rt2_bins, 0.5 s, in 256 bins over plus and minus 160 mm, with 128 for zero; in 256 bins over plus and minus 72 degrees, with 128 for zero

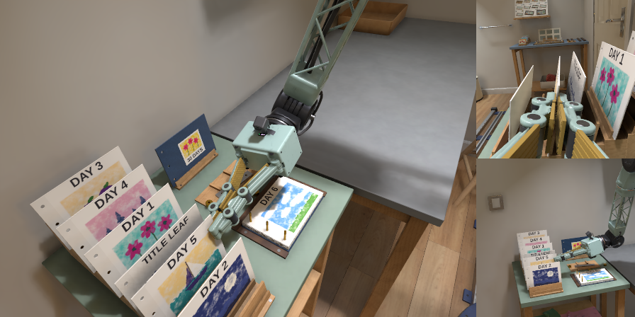R 869 275 125, 13 97 -20, 96 -17 -21, 1. Base. Camera 664 544 574, 36 -66 -66, -90 -42 -7

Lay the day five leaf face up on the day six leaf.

0 126 98 142 128 128 128 255 128 128 128
